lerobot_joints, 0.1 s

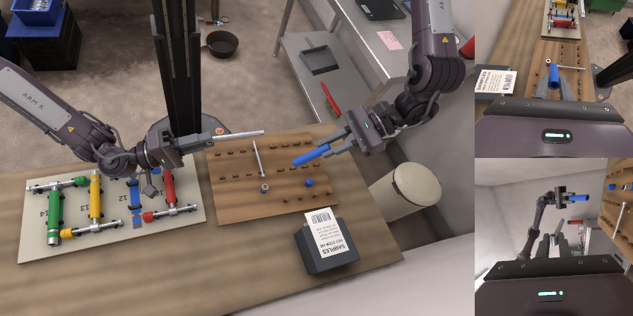R joints 53 39 -110 80 41 53 -19, 438 14 1012, 0 98 21, 0 21 -98, 17. L joints 85 65 -112 76 -47 51 21, 493 303 982, 0 -76 -65, -100 0 0, 21. Torso joints 840. Base. Camera 754 -50 1522, -44 21 -87, 23 97 11
{"right_j1.pos": 53.0, "right_j2.pos": 38.8, "right_j3.pos": -110.1, "right_j4.pos": 80.1, "right_j5.pos": 40.6, "right_j6.pos": 53.3, "right_j7.pos": -18.9, "right_grip.pos": 15, "left_j1.pos": 84.8, "left_j2.pos": 64.8, "left_j3.pos": -112.4, "left_j4.pos": 76.4, "left_j5.pos": -46.8, "left_j6.pos": 51.4, "left_j7.pos": 21.2, "left_grip.pos": 19, "t1.pos": 840.2, "forward.pos": 0.0, "left.pos": 0.0, "turn_left.pos": 0.0}

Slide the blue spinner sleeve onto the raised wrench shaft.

{"right_j1.pos": 52.8, "right_j2.pos": 38.7, "right_j3.pos": -109.9, "right_j4.pos": 80.0, "right_j5.pos": 40.8, "right_j6.pos": 53.4, "right_j7.pos": -18.8, "right_grip.pos": 0, "left_j1.pos": 74.0, "left_j2.pos": 67.7, "left_j3.pos": -105.9, "left_j4.pos": 75.7, "left_j5.pos": -37.8, "left_j6.pos": 65.5, "left_j7.pos": 22.9, "left_grip.pos": 0, "t1.pos": 840.3, "forward.pos": -0.1, "left.pos": -0.1, "turn_left.pos": 0.0}
